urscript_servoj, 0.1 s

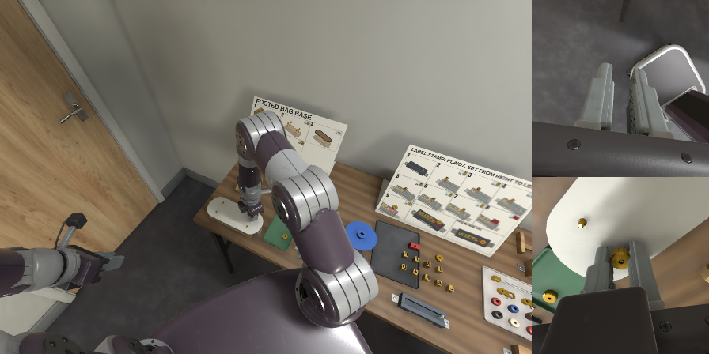R joints -6 54 20 96 1 10 -92, 434 -150 59, 0 0 -100, 99 12 0, 19. L joints 30 0 22 134 56 27 57, 331 246 294, 30 -27 -92, -67 -74 -1, 18. Torso joints 855. Base. Head -23 53. Camera 11 -27 883, 56 -24 -80, -39 -92 0
servoj([-0.0999, 0.9415, 0.3430, 1.6717, 0.0152, 0.1831, -1.6096]) # right
rq_move(204) # right
servoj([0.5168, -0.0014, 0.3772, 2.3433, 0.9788, 0.4747, 0.9872]) # left
rq_move(206) # left
set_torso([0.855])
set_base([0.000, 0.000, 0.0000])
set_head([-0.3983, 0.9209])

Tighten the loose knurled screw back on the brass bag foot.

servoj([-0.0987, 0.9417, 0.3481, 1.6629, -0.0048, 0.1911, -1.1177]) # right
rq_move(220) # right
servoj([0.5156, -0.0023, 0.3766, 2.3443, 0.9786, 0.4743, 0.9886]) # left
set_base([0.000, 0.000, 0.0001])
